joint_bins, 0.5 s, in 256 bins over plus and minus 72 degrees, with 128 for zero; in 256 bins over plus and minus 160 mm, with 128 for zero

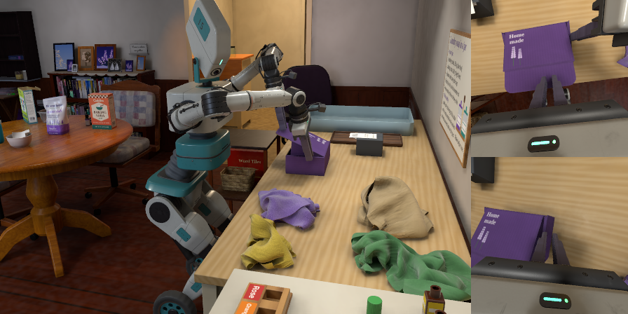R joints 118 44 -112 96 -64 65 48, 523 -148 87, 17 34 -93, 0 -94 -34, 15. L joints 129 6 -97 93 -64 85 83, 403 -41 168, 22 0 -98, -1 -100 0, 15. Torso joints 210. Base. Camera 722 -1744 609, -28 91 -31, 96 29 -3

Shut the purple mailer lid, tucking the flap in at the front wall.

125 128 127 129 126 125 128 29 120 127 119 146 116 112 144 29 128 128 128 128
